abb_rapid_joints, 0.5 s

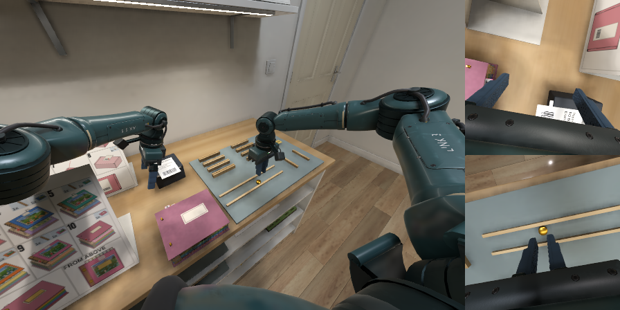R joints 104 48 -121 90 100 -71 -159, 501 -293 82, 0 -1 -100, -29 96 -1, 17. L joints 99 -2 -124 41 -71 93 142, 584 119 121, -9 36 -93, 97 25 0, 108. Torso joints 368. Base. Camera 110 -30 510, 75 -27 -60, -34 -94 0
T_ROB_R: MoveAbsJ [104.5,48.1,-121.0,90.0,100.1,-70.6,-159.2], vmax, fine, tool0;
T_ROB_R: g_MoveTo 17.1;
T_ROB_L: MoveAbsJ [98.6,-1.6,-123.6,41.2,-71.4,92.6,141.9], vmax, fine, tool0;
T_ROB_L: g_MoveTo 108.0;
Set_torso [368.1];
Set_base [0.0,0.0,0.0];

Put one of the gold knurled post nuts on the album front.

T_ROB_R: MoveAbsJ [103.2,47.8,-121.1,89.4,99.5,-69.5,-159.3], vmax, fine, tool0;
T_ROB_R: g_MoveTo 30.1;
T_ROB_L: MoveAbsJ [98.6,-1.6,-123.6,41.2,-71.4,92.5,142.0], vmax, fine, tool0;
